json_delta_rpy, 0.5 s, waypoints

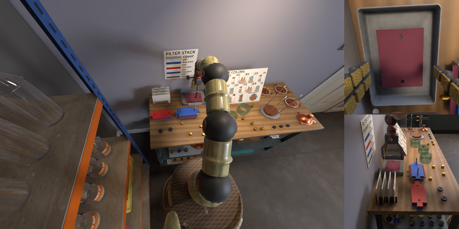R 733 -300 90, 0 0 -100, -96 27 0, 116. Base. Camera 48 164 925, 52 -19 -83, -34 -94 0

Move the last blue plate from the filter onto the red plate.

{"arm": {"position": {"x": -53.4, "y": 47.7, "z": 61.2}, "rotation": {"roll": -0.2, "pitch": 0.7, "yaw": 1.0}, "grip": 0.79}}
